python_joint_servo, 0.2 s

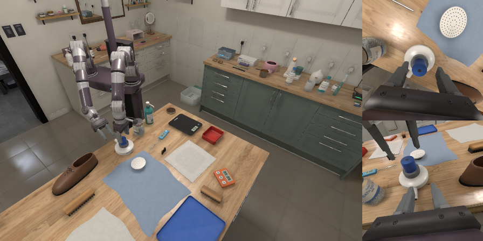R joints -34 36 76 33 123 33 34, 482 214 80, 35 78 -52, 91 -41 0, 42. L joints 20 32 36 69 2 42 -113, 498 339 131, 4 -1 -100, 100 -2 4, 70. Torso joints 801. Base. Camera 1187 881 960, -74 -19 -65, -28 96 3
right.servo_j([-0.588, 0.632, 1.327, 0.571, 2.146, 0.567, 0.594])
right.gripper.move(0.042)
left.servo_j([0.342, 0.553, 0.624, 1.206, 0.038, 0.726, -1.965])
left.gripper.move(0.070)
torso.move(0.801)
base.move(0.000, 0.000, 0.000)

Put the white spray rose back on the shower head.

right.servo_j([-0.499, 0.643, 1.168, 0.673, 1.920, 0.558, 0.755])
left.servo_j([0.393, 0.552, 0.624, 1.207, 0.104, 0.677, -1.599])
